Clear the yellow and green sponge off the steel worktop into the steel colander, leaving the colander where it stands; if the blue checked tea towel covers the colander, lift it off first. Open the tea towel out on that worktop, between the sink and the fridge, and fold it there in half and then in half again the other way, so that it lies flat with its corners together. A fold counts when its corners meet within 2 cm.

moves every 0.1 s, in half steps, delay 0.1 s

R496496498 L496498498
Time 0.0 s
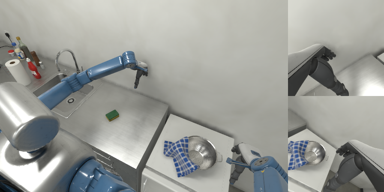C546 R616700326500600499546501589136t521485675i530648677m506649678r482650673l460647646e534586231 L499701487500600500455500411136t522515675i530351677m506351678r482350673l460353646e382688457

hold
Li501500500m501500500r500515502l500503502
Li503500500m502500500r500559491l502532509
Li503500500m503500500r502584458l508576494
Li503500500r504572424l510587455
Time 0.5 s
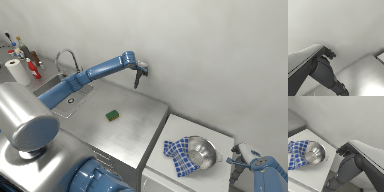C546 R615699326500600499546501589136t521485675i530648677m506649678r482650673l460647646e534586231 L499701487500600500455500411136t522516675i532352677m507351678r482391671l461373654e382688457

Lr502533433l507554432
Lr501506464l502516447
hold
Li500501501r501500498l501499495
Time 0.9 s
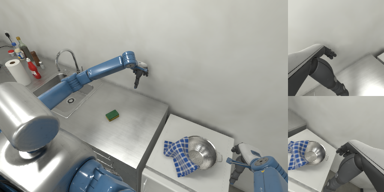C546 R615699326500600499546501589136t521485675i530648677m506649678r482650673l460647646e534586231 L499701487500600500455500411136t521516675i534352677m509351678r485443595l469445587e382688457

L502502490500502500500t500496501i500507501m500504500l501499498
L511508477500506500500t500493501i500510501m500507500
L522516457500512500500t500490501i500511500m500510500
L531524438500518498500t500490500m500511500
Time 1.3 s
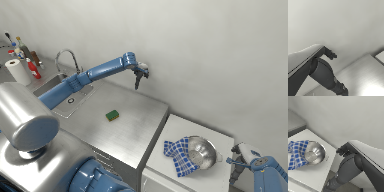C546 R615699326500600499546501589136t521485675i530648677m506649678r482650673l460647646e534586231 L501703484500600500452500412130t522510676i534362680m509356678r486443594l470444585e383688457

L538532424500522498500t500490500i500505499m500511500
L542538420500524500500t500490500i500507500m500511500
L544538416500524500500t500490500i500509500m500511500e531522483
L544536416500524498500t500489500i500510500m500511500e531520483
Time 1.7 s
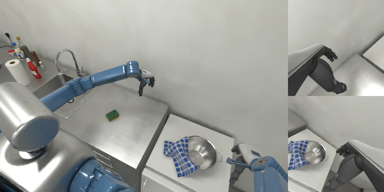C546 R615699326500600499546501589136t521485675i530648677m506649678r482650673l460647646e534586231 L511710468500600501438500421106t522497676i534370678m509370678r486443594l470444585e387694454

L544536416500524498500t500489500i500511500m500511500
L544538416498524498500t500488500i500511500m500511500
L544538416498524498500t500489500i500511500m500511500
L546538416498524498500t500490500i500511500m500511500
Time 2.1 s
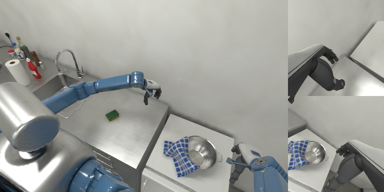C546 R615699326500600499546501589136t521485675i530648677m506649678r482650673l460647646e534586231 L521719450500600501425501434078t522484676i534384678m509384678r486443594l470444585e394699450

L544538416500524498500t500491500i500511500m500511500
L544536416500524498500t500491500i500505500m500505500e537518474
L542540416500526498500t500498500i500505500m500505500e537516474
L542546420498526498500t500498500i500503500
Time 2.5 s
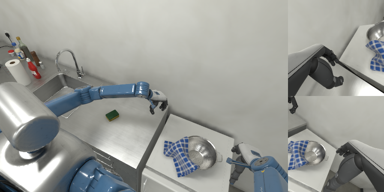C546 R616699326500600499546501589136t521485675i530648677m506649678r482650673l460647646e534586231 L532728432500600501414501448056t522472677i534395678m509395678r486443594l470444585e401703445

R496498500 L538554422498520498500t500501500i500501500m501500500
L535558426500512498500t500492499i500504499m500503499r500500498l500500498
L533568430500506498500t500499500i500501500m500501500r500500499l500500499e530528467
L529574437t500499500i500501500e525500483
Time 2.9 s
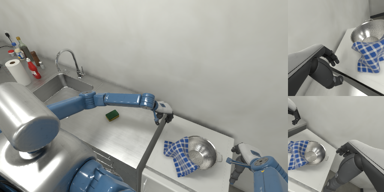C546 R615700326500600499546501589136t521485675i530648677m506649678r482650673l460647646e534586231 L541740416500600501408500460050t522469676i534399678m509398677r486443593l470444584e409709438

L523574445t500492499i500504499m500504499r500499498l501500498e522474499
L520568453t500499500i500499500m500499500r500500501l501500501e524464501
L512556463t500501500e522466501
L509538476i500497501e518466503
